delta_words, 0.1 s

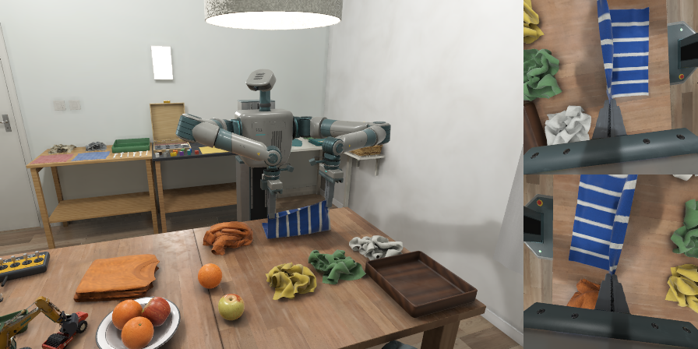R 42 590 1233, 0 100 1, 29 1 -96, 2. L 294 565 1296, 0 100 1, -29 -1 96, 2. Base. Camera 712, 0 32 95, 100 0 0

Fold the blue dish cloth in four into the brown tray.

R right 7 down 24 near 22 tipaway 0 close 2 L right 8 down 25 near 25 tipaway 0 close 2 B500500500
